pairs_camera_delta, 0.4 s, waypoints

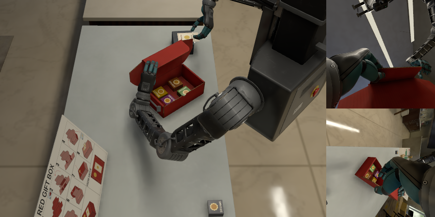R 157 -365 1823, -67 55 50, 42 84 -35, 33, tips 15 23 124, 21 71 125, 4 71 125, -12 72 122. L -37 -196 1692, 21 -82 53, -12 51 85, 0, tips 16 -39 123, 21 -51 126, 5 -51 125, -13 -50 123. Base. Camera 1416, 1 -64 -77

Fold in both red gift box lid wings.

R: position x=+1 y=+0 z=+0 rotation rx=+0.4 ry=-0.1 rz=-0.7 thumb thumb_x=+0 thumb_y=+0 thumb_z=+0 index index_x=+0 index_y=+0 index_z=+0 middle middle_x=+0 middle_y=-1 middle_z=-1 ring ring_x=+0 ring_y=+0 ring_z=+0 | L: position x=-1 y=+5 z=+9 rotation rx=+4.7 ry=-2.8 rz=+2.4 thumb thumb_x=+3 thumb_y=-30 thumb_z=-15 index index_x=-2 index_y=+22 index_z=-11 middle middle_x=-1 middle_y=+9 middle_z=-5 ring ring_x=+2 ring_y=+8 ring_z=-4 | base forward=+0 left=+0 turn_left=+0.0
